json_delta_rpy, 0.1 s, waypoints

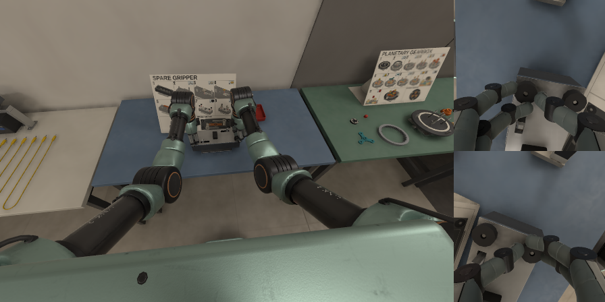R 618 -110 894, 0 0 -100, -90 -43 0, 10, tips 0 -15 144, 12 4 142, -12 20 147. L 617 99 893, 0 -1 -100, 99 15 0, 9, tips 0 14 144, 12 -22 147, -12 -3 141. Base. Camera 127 -10 1529, 54 -5 -84, -10 -100 0

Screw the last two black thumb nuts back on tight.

{"right": {"position": {"x": -2.5, "y": 4.1, "z": -0.3}, "rotation": {"roll": 0.3, "pitch": 0.1, "yaw": -0.1}, "grip": 0.09, "thumb": {"thumb_x": 0.0, "thumb_y": -1.6, "thumb_z": 0.1}, "index": {"index_x": 0.0, "index_y": 1.0, "index_z": -0.1}, "middle": {"middle_x": 0.0, "middle_y": 1.8, "middle_z": 0.1}}, "left": {"position": {"x": -1.9, "y": 4.4, "z": 0.8}, "rotation": {"roll": 0.3, "pitch": 0.1, "yaw": -0.2}, "grip": 0.08, "thumb": {"thumb_x": 0.0, "thumb_y": 1.7, "thumb_z": 0.1}, "index": {"index_x": 0.0, "index_y": -1.8, "index_z": 0.2}, "middle": {"middle_x": 0.0, "middle_y": -2.0, "middle_z": 0.0}}, "base": {"forward": 0.3, "left": 0.5, "turn_left": 0.0}}
